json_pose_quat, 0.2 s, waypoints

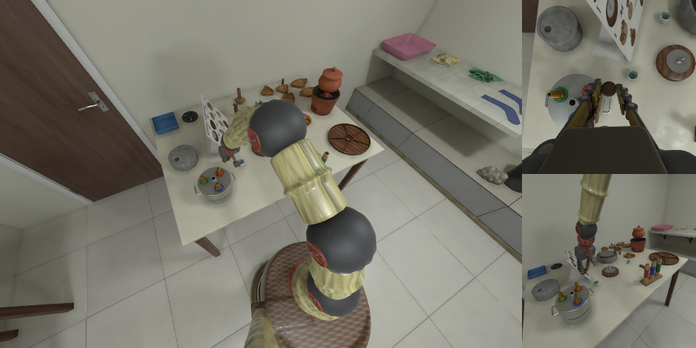R 679 298 1027, 42 19 -89, 41 -91 0, 29. Camera 48 187 1825, 53 -6 -85, -11 -99 0
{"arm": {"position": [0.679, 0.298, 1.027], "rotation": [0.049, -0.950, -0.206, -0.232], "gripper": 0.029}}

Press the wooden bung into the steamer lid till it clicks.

{"arm": {"position": [0.617, 0.375, 1.007], "rotation": [0.067, -0.934, -0.268, -0.226], "gripper": 0.000}}
